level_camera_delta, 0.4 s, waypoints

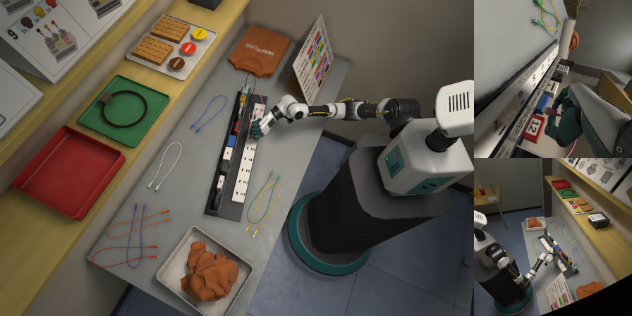R 83 1239 777, -85 50 16, -18 0 -98, 5, tips 18 33 106, 18 59 108, 6 45 63, -10 43 57, -22 41 51. Base. Camera 1352, 2 89 45, 100 -2 0

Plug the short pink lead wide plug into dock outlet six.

R502535499502496504495t500503498i501495497m500499500r500500499l501500501 B500500500
